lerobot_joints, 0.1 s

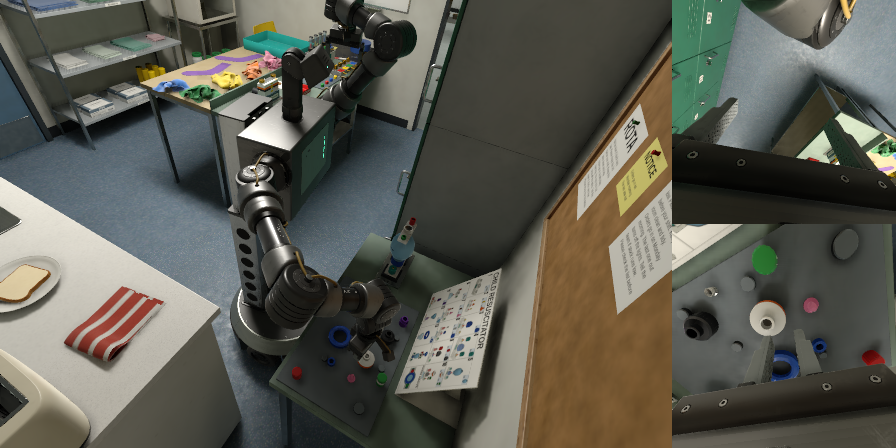R joints 97 52 -123 102 -62 -1 -22, 476 -405 832, -1 1 -100, -33 -94 0, 27. L joints 140 -11 16 126 83 81 -161, 75 379 1361, -6 15 -99, -99 -12 4, 110. Torso joints 728. Base. Camera 484 -893 1807, -19 69 -69, 93 35 9
{"right_j1.pos": 97.1, "right_j2.pos": 52.1, "right_j3.pos": -123.3, "right_j4.pos": 102.5, "right_j5.pos": -62.2, "right_j6.pos": -0.9, "right_j7.pos": -21.8, "right_grip.pos": 24, "left_j1.pos": 140.0, "left_j2.pos": -10.6, "left_j3.pos": 15.7, "left_j4.pos": 126.4, "left_j5.pos": 83.1, "left_j6.pos": 81.0, "left_j7.pos": -161.2, "left_grip.pos": 100, "t1.pos": 728.5, "forward.pos": 0.0, "left.pos": 0.0, "turn_left.pos": 0.0}

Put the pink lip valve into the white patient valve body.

{"right_j1.pos": 93.2, "right_j2.pos": 55.9, "right_j3.pos": -121.9, "right_j4.pos": 97.6, "right_j5.pos": -61.0, "right_j6.pos": -1.6, "right_j7.pos": -29.9, "right_grip.pos": 24, "left_j1.pos": 139.9, "left_j2.pos": -10.6, "left_j3.pos": 15.6, "left_j4.pos": 126.4, "left_j5.pos": 83.0, "left_j6.pos": 80.9, "left_j7.pos": -161.4, "left_grip.pos": 100, "t1.pos": 728.7, "forward.pos": 0.0, "left.pos": 0.0, "turn_left.pos": 0.0}
